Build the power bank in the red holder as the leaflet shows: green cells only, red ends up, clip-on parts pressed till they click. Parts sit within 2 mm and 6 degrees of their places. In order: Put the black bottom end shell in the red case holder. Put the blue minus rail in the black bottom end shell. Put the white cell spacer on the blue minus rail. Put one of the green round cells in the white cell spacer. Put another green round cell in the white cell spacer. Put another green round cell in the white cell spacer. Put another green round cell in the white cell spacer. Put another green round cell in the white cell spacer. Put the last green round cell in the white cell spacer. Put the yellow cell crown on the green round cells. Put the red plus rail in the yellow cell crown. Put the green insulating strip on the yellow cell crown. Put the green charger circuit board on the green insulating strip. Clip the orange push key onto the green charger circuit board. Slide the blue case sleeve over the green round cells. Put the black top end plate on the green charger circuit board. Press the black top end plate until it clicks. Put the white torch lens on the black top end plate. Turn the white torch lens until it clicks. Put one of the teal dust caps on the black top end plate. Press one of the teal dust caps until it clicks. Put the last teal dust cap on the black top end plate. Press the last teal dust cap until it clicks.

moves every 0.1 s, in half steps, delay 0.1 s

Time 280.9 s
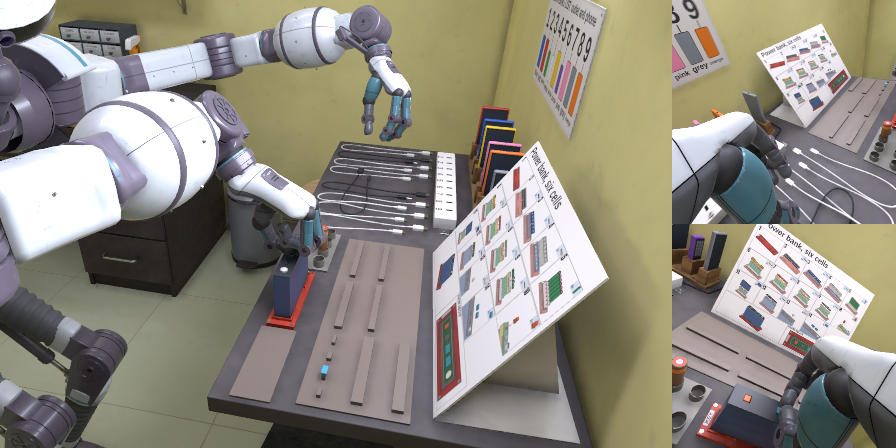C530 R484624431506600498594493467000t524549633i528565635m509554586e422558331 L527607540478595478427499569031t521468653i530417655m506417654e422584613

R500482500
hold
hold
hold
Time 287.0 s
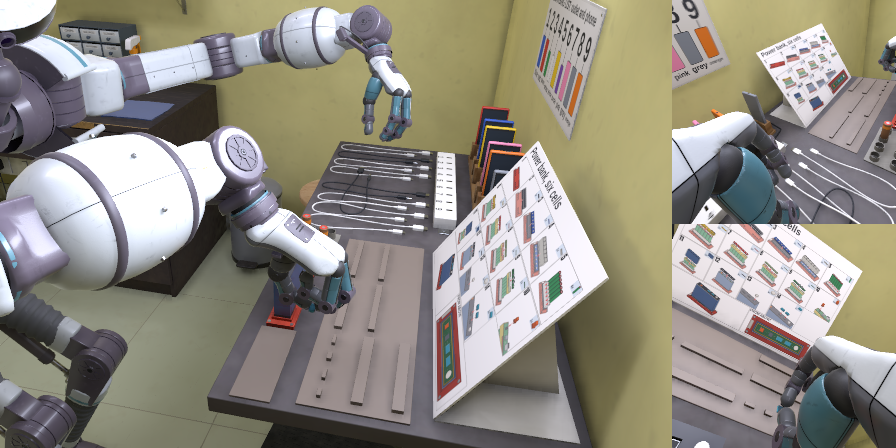C530 R493625401502600500595498468000t524546633i528569636m509555579e403564312 L527607540478595478427499569031t521468653i530417655m506417654e422584613

R462472592500502503500
R469476578
R476488563e539482539
R484508540e526494523
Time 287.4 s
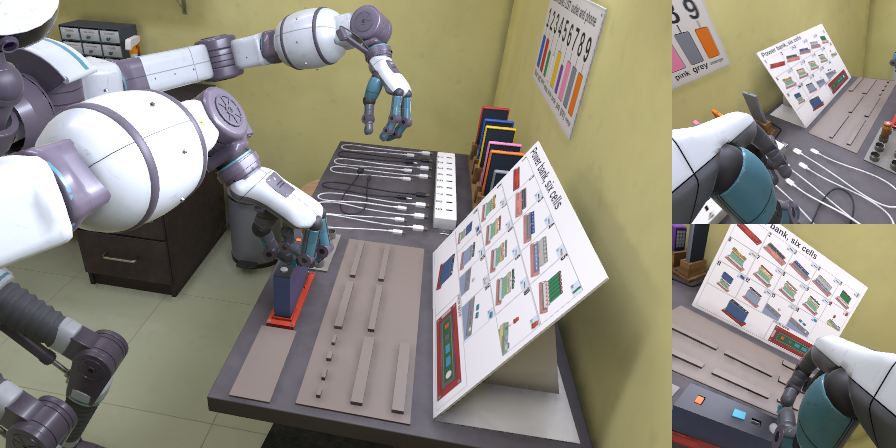C530 R485619420502600500594498467000t524546633i528569636m509555579e413558322 L527607540478595478427499569031t521468653i530417655m506417654e422585613

R492522520e515504511
R498522504e506510501
Re501502502
hold
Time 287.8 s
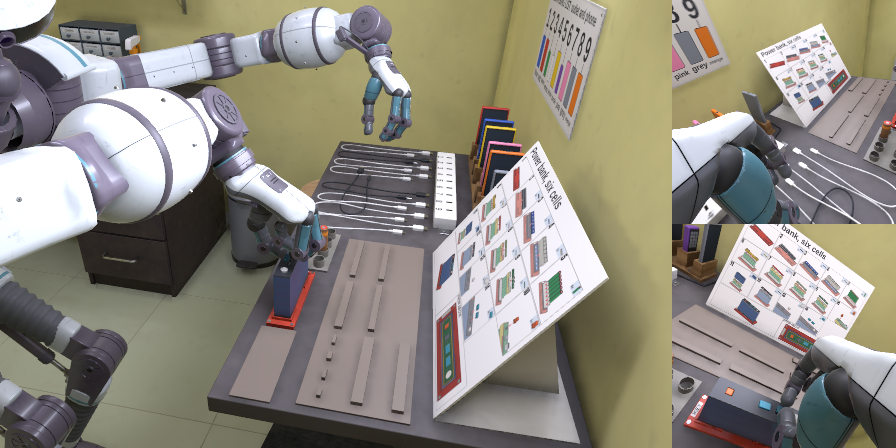C530 R483622425501600500594499467000t524546633i528569636m509555579e417558326 L527608540478595478427499569031t521468653i530417655m506417654e422584613

hold
hold
hold
R500506500
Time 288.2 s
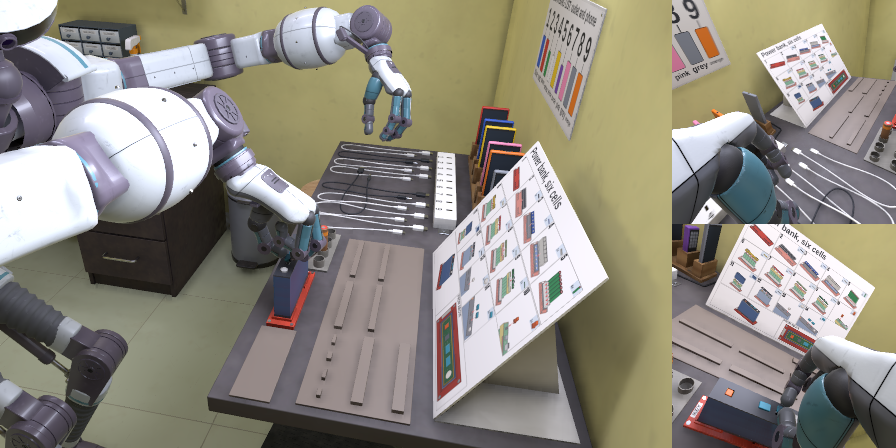C530 R483622425501600500594499467000t524546633i528569636m509555579e417557326 L527607540478595478427499569031t521468653i530417655m506417654e422585613

R500510500
hold
hold
hold
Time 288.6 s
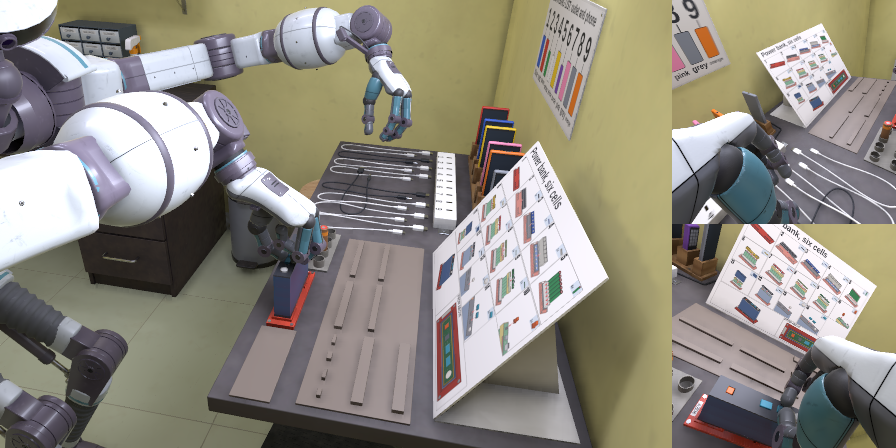C530 R483623425501600500594499467000t524546633i528569636m509555579e417558326 L527607540478595478427499569031t521468653i530417655m506417654e422585613

R500502500502496499500
R499502498502494499500
R499500498500494500500
R502500499500494500500
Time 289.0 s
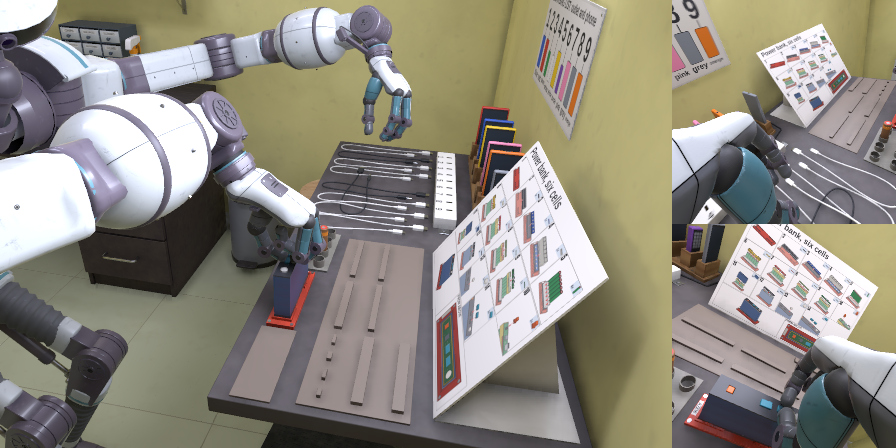C530 R483623425502600501595499469000t524546633i528569636m509555579e416559325 L527607540478595478427499569031t521468653i530417655m506417654e422585613

R503500500500500500500
R501500502500506500500
R500500503500510500500
R500500503500512500500
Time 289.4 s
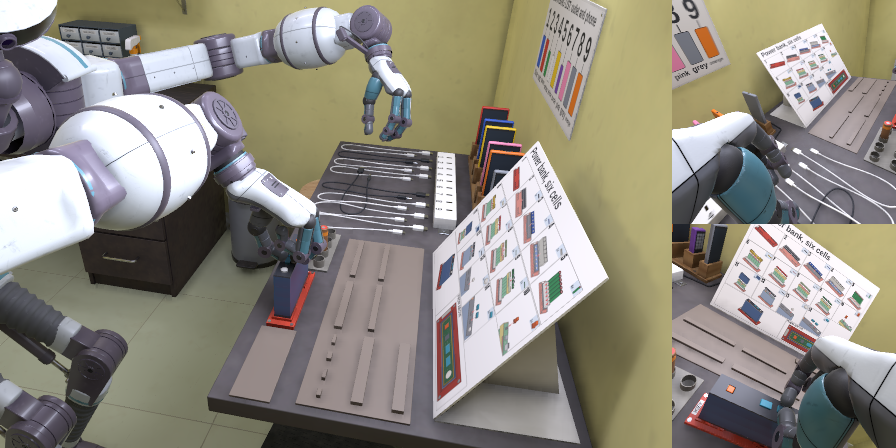C530 R483623425502600500595499470000t524545633i528569636m509555579e416559325 L527607540478595478427499569031t521468653i530417655m506417654e422585613

R498500501500510500500
R498500501500508500500
R498500501500502500500
R500500500500496500500
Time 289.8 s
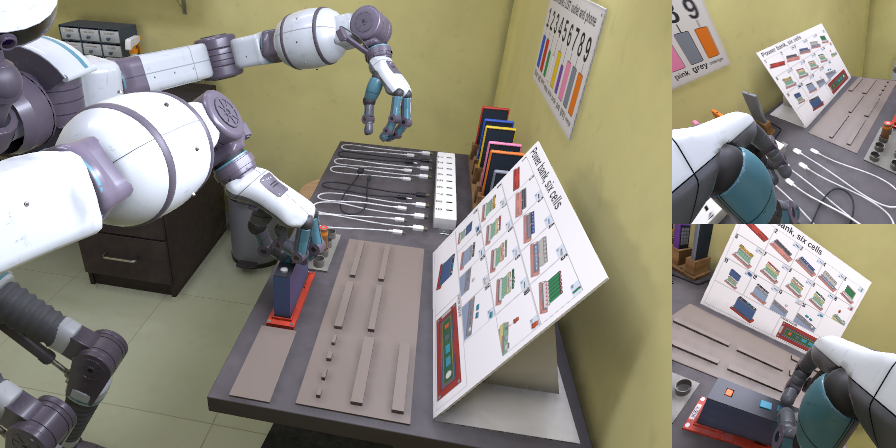C530 R483623425502600501593499463000t524546633i528569636m509555579e418559326 L527607540478595478427499569031t521468653i530417655m506417654e422585613

R500500500500492500500
R500500500500492500500
hold
hold
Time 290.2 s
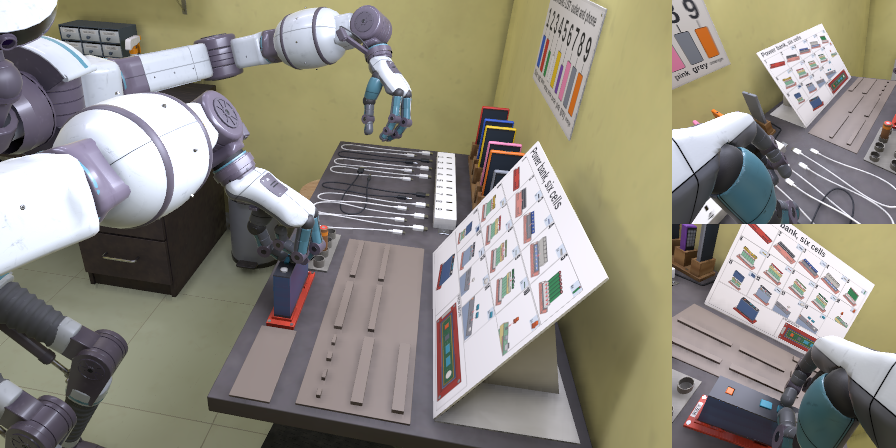C530 R483623425502600500594499467000t524546633i528569636m509555579e417559325 L527607540478595478427499569031t521468653i530417655m506417654e422585613

Rt500504499i500496498m500501500
Rt500501499i500499499
Rt500499500i500501500m500499500
Rm500499500
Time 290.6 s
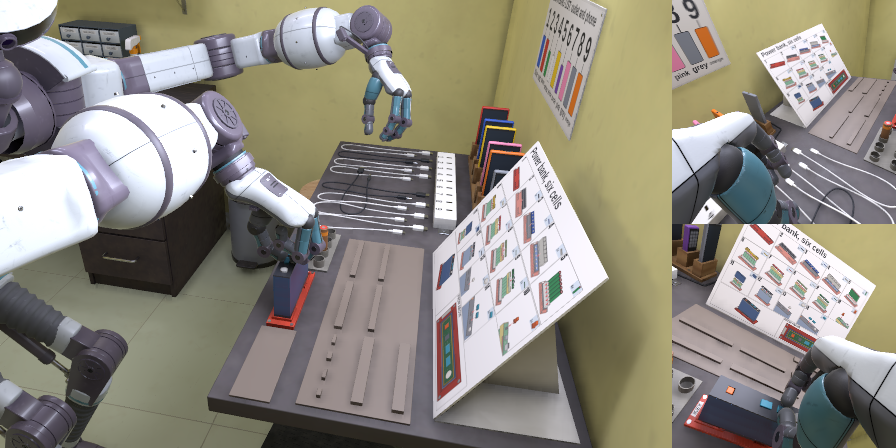C530 R483623425502600501594499467000t524545634i527569636m509556579e417559325 L527607540478595478427499569031t521468653i530417655m506417654e422585613

Rt500498500i500501500
Rt500496500i499505500m500499506
Rm500499508
Rt500498500m500500510
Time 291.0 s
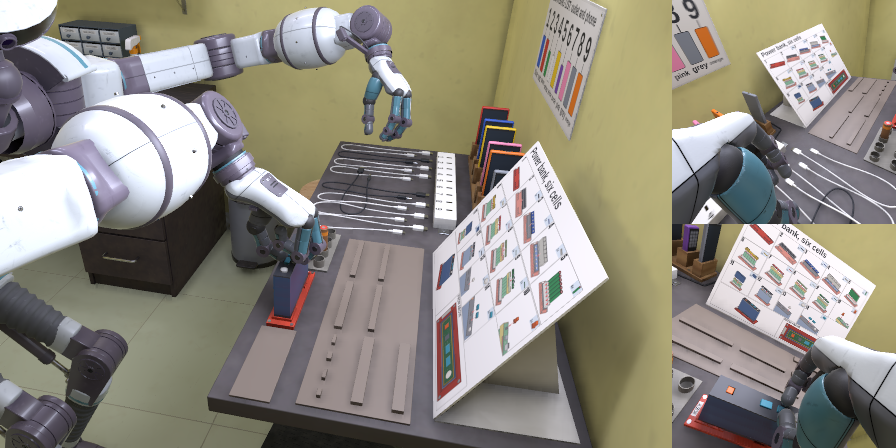C530 R483623425502600501594499467000t524543633i527571636m509554581e417559325 L527607540478595478427499569031t521468653i530417655m506417654e422585613

Rm500501507
Rm499501505
hold
hold
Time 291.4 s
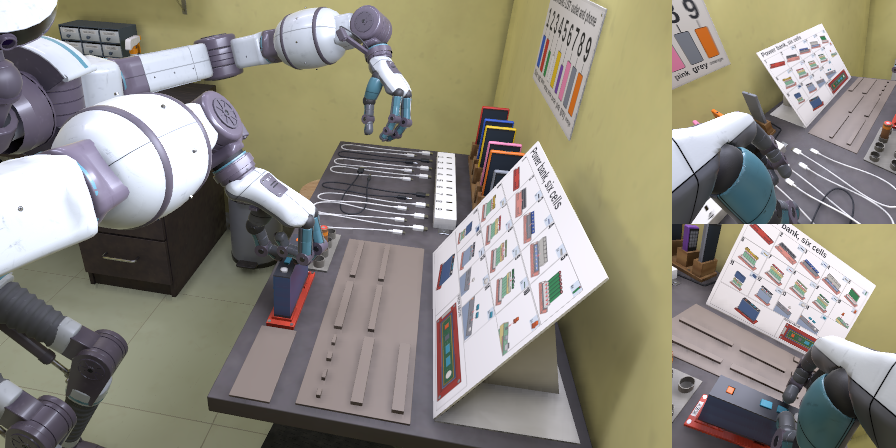C530 R483623425502600501594499467003t524541633i527575636m509554591e417559325 L527607540478595478427499569031t521468653i530417655m506417654e422585613

R500496500498500497500m500500501
R500492500497500495500e500486503
R499494498497500495500
R500498497497500492500
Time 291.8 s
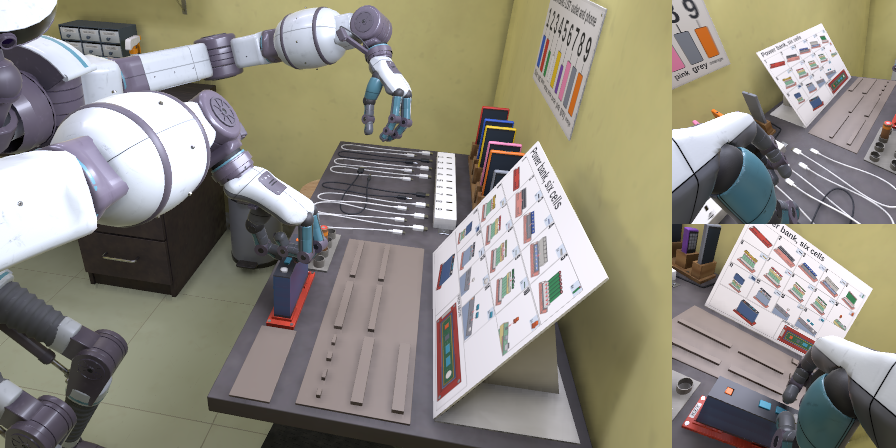C530 R483622425504600499594496467003t524541633i527575636m508554593e417558326 L527607540478595478427499569031t521468653i530417655m506417654e422584613

hold
hold
hold
Rt500504500i500496500
Rt500505500i500494500
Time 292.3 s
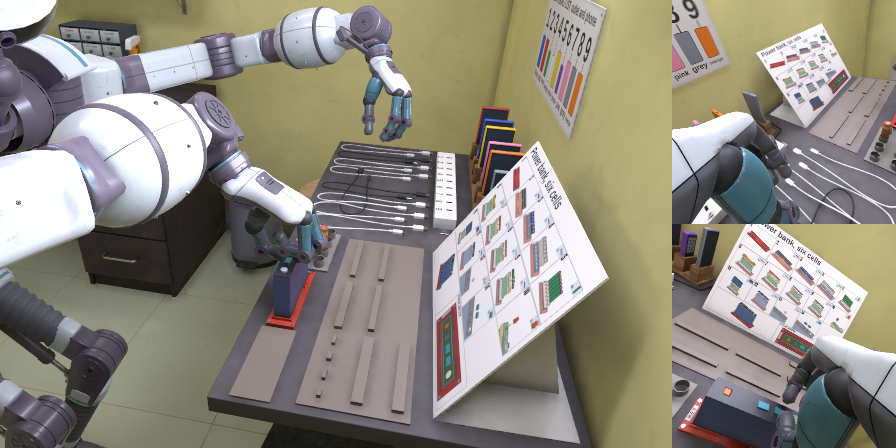C530 R483622425507600498594493467003t524541633i527575636m508554593e417558326 L527607540478595478427499569031t521468653i530417655m506417654e422584613

Rt500505500i501494500
Rt500504500i501494500
Rt500503500
Rt500504500
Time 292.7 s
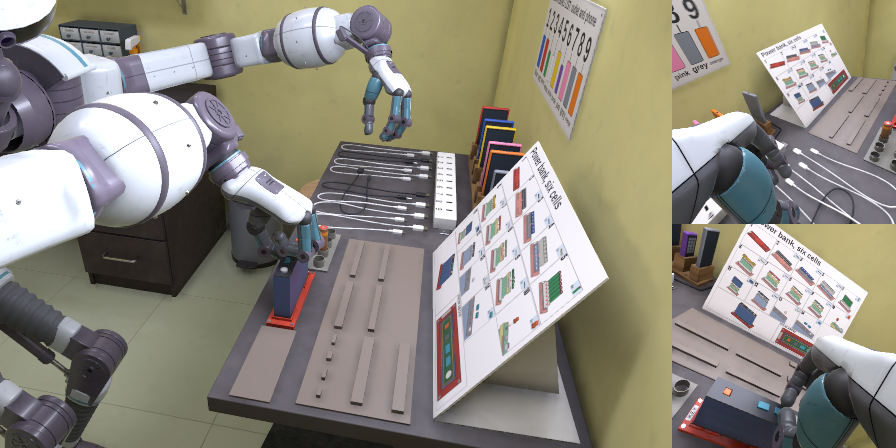C530 R483622425507600498594493467000t524547633i528568636m508554593e417558326 L527607540478595478427499569031t521468653i530417655m506417654e422584613

R500502500t500501499i500499499
R500510500t500501499i500497498m500500499
R500516500t501501499m500500496
R500518500i501497499
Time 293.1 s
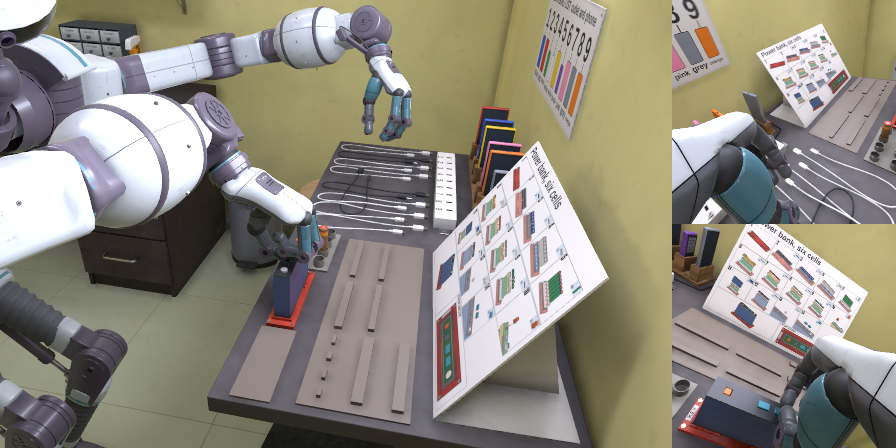C530 R483623425507600498594493467000t524548633i528566636m508554593e417558326 L527607540478595478427499569031t521468653i530417655m506417654e422584613

R498518501m500500496
R498518501m500500497
R498512501i500497500m500500497
R498502501
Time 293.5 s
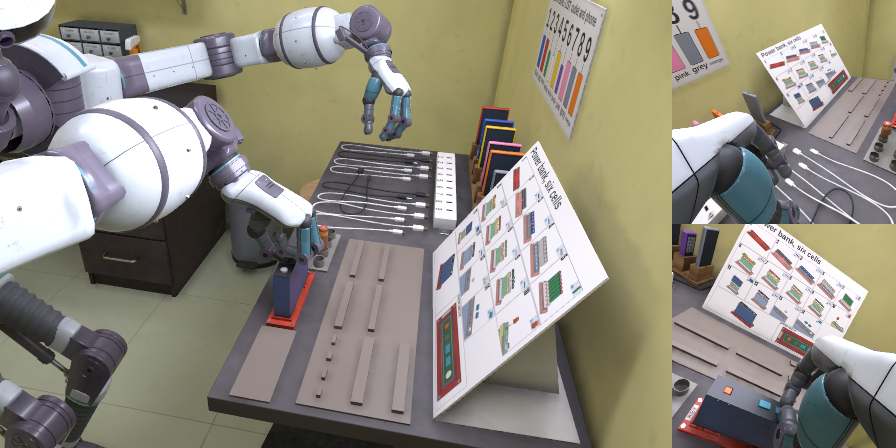C530 R483624425508600498594492467000t524549632i528566635m508554587e417559325 L527607540478595478427499569031t521468653i530417655m506417654e422584613

R498494501
R498486501
R500484500t500502499e497484502
R500490500
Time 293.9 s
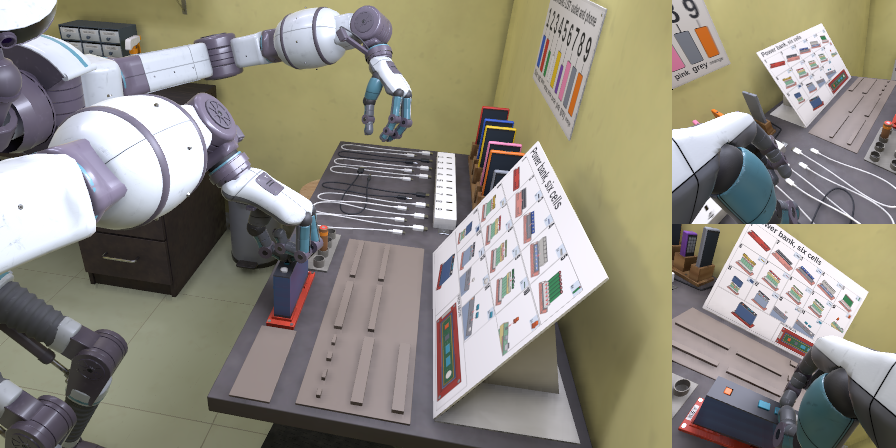C530 R483622425507600498594493467000t524548633i528565636m508554586e417558325 L527608540478595478427499569031t521468653i530417655m506417654e422584613

hold
hold
hold
R499480498
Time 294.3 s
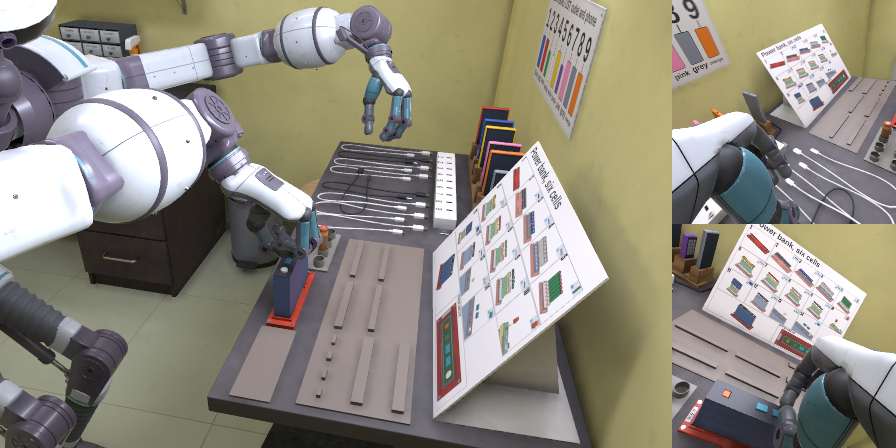C530 R483621425507600498594493467000t524548633i528565636m508554586e417557326 L527607540478595478427499569031t521468653i530417655m506417654e422584613

R497458492
R491440472t500498500i499503500m500500502
R483434448t500490500i498512500m500500503e444472461
R477436426t500485502i498518500m500502504
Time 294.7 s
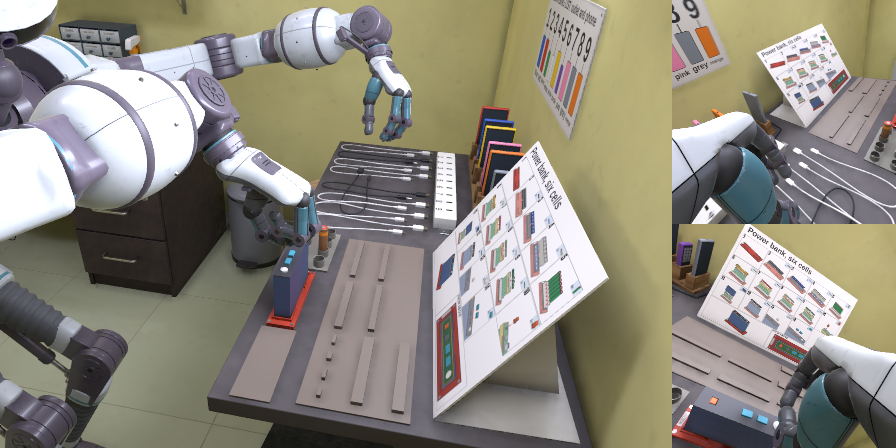C530 R482612421507600498594493467000t524547633i528567636m508554587e413554323 L527608540478595478427499569031t521468653i530417655m506417654e422584613

R472444415t500488501m500500503
R474454413m500500503
R478458423t500498499m500499503e422500452
R483468441
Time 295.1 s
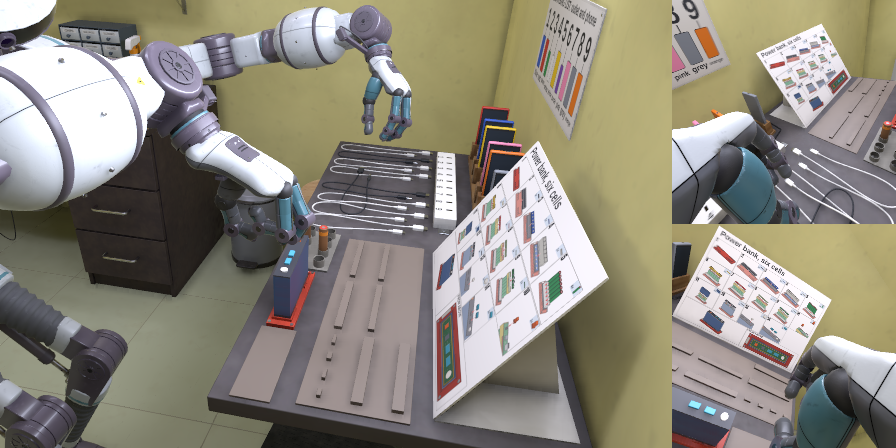C530 R476601403507600498594493467015t524533634i526583636m508555591e397553311 L527607540478595478427499569031t521468653i530417655m506417654e422584613

R488476462
R494490480
hold
hold
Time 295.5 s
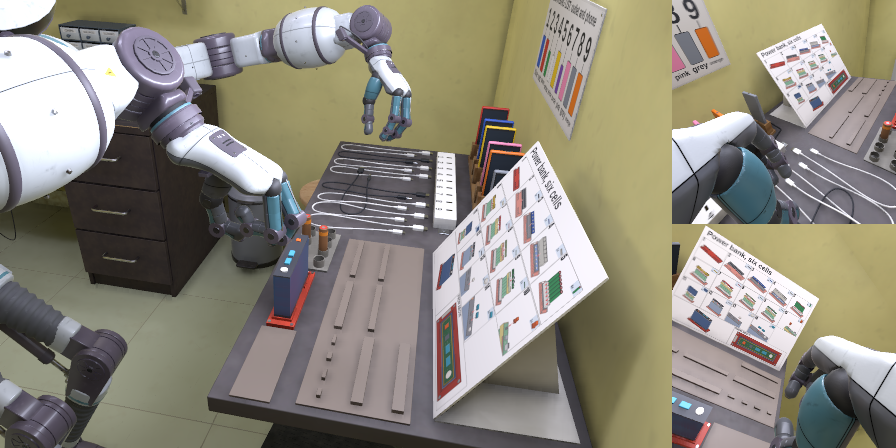C530 R474596396507600498594493467015t524533633i526583636m508554593e387553306 L527607540478595478427499569031t521468653i530417655m506417654e422584613

R501500502
hold
hold
hold
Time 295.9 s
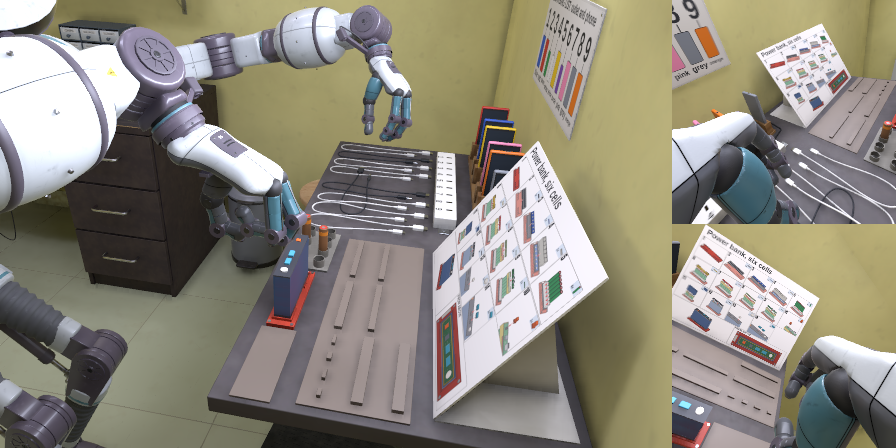C530 R474596396507600498594493467015t524533633i526583636m508554593e387553306 L527607540478595478427499569031t521468653i530417655m506417654e422584613

hold
hold
hold
hold
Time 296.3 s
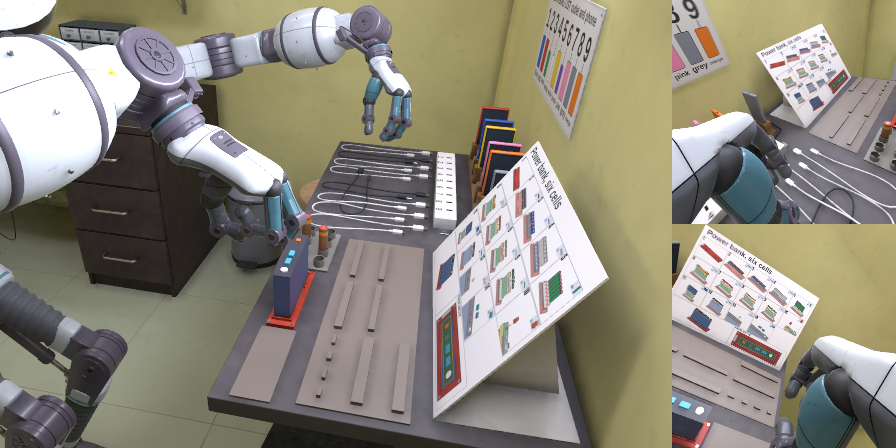C530 R474597396507600498594493467015t524533633i526583636m508554593e387553306 L527607540478595478427499569031t521468653i530417655m506417654e422584613

hold
hold
hold
hold
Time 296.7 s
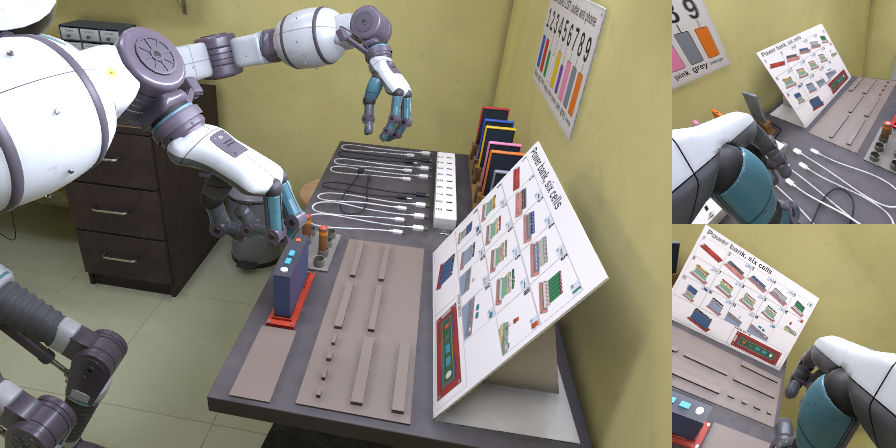C530 R474596396507600498594493467015t524533633i526583636m508554593e387553306 L527607540478595478427499569031t521468653i530417655m506417654e422584613

done
